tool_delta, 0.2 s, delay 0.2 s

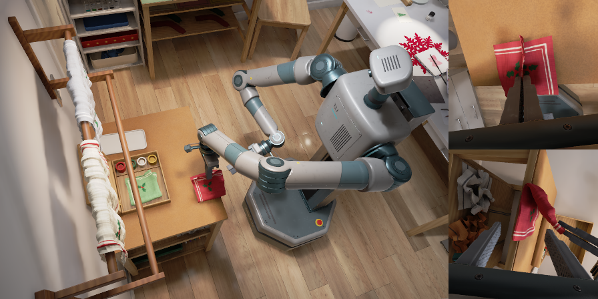R 216 1416 642, -79 38 -48, -32 -93 -20, 79. L 104 1362 581, 9 96 -26, -31 28 91, 3. Base. Camera 1448, 11 88 46, 99 -13 0

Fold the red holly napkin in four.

R500500500500500500500 L500527528511501500497 B500500500
